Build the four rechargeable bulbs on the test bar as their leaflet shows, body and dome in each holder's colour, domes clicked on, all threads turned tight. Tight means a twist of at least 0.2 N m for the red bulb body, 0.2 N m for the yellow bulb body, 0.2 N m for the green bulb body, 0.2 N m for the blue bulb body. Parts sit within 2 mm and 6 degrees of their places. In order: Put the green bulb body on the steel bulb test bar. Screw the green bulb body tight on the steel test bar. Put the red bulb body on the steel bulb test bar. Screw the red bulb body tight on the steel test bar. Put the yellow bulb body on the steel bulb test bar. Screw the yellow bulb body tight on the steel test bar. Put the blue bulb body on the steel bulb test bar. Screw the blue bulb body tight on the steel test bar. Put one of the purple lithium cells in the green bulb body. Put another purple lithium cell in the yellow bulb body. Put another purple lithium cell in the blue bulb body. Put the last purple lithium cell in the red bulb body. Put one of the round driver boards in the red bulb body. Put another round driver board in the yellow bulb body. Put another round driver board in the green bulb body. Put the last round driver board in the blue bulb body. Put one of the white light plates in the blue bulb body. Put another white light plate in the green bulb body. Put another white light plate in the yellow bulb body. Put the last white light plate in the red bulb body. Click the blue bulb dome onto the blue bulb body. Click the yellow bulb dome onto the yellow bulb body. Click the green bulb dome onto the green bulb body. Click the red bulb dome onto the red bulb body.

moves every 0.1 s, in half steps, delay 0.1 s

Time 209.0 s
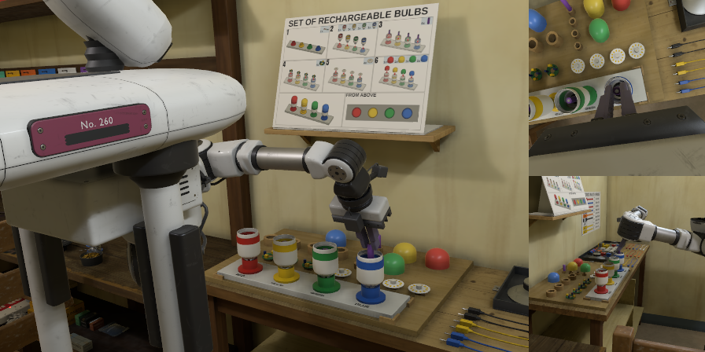C513 R549607518528588538580500440013e458562546

R498514499
R500522500
R500524500
R500524500
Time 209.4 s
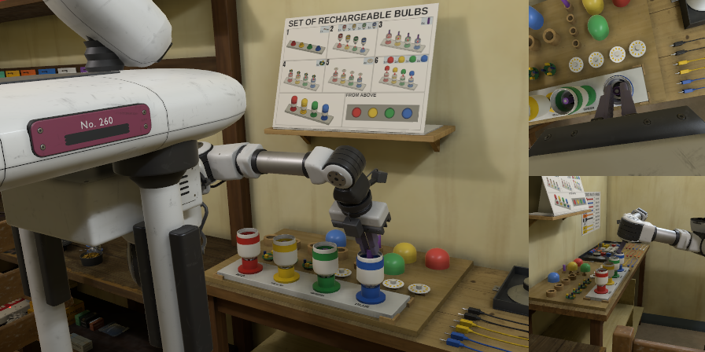C513 R548611518528588538580500440013e458563546

R500524500
R500522500
hold
R500504500
